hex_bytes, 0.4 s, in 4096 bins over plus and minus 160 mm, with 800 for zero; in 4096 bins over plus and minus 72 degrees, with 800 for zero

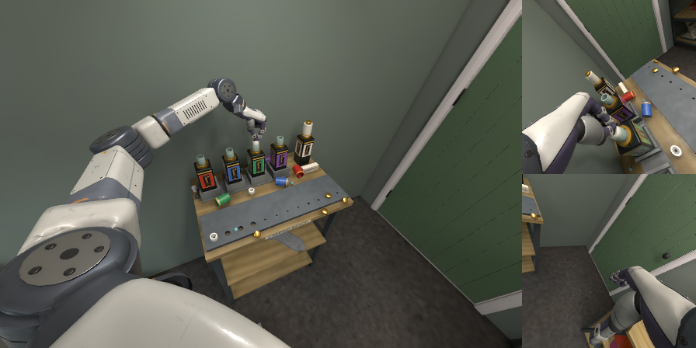R 586 373 -2, 0 100 1, 53 0 85, 96, tips 15 -12 123, 21 106 124, 4 106 125, -13 107 122, -28 104 102. L -16 403 630, 3 100 2, -92 3 -40, 0, tips 11 -43 123, 19 -47 124, 5 -50 124, -10 -40 60, -21 -39 54. Base. Head 32 44. Camera 642, 0 69 72, 100 0 0

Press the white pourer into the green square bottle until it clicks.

8008008008008008000008008008008008008008008008008008008008008008007FE7FF6BC800800800FFF7DB8DB8778297948397FC78F83B8037F07D27F37F27E1800800800800800
